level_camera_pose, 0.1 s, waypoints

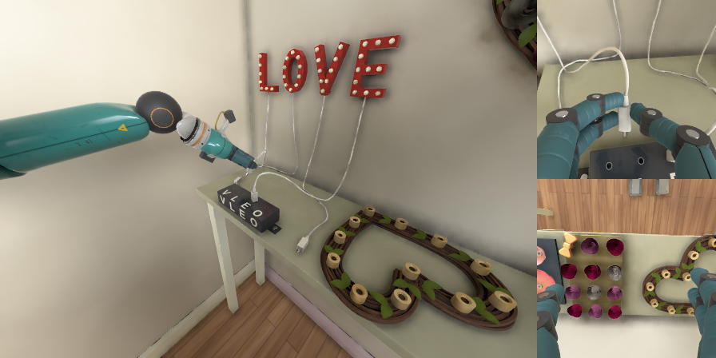R 329 68 14, 0 100 0, -78 0 63, 126, tips 0 -75 146, 12 74 147, -12 74 147. L -49 200 449, 62 63 46, 60 0 -80, 6, tips 0 11 144, 12 -11 146, -12 -13 146. Base. Head 39 29. Camera 310, 0 48 87, 100 0 0
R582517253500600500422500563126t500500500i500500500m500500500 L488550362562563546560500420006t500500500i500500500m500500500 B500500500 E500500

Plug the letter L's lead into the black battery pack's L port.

L484553356576536555558502418000t500477487i500518492m500520491 E496500
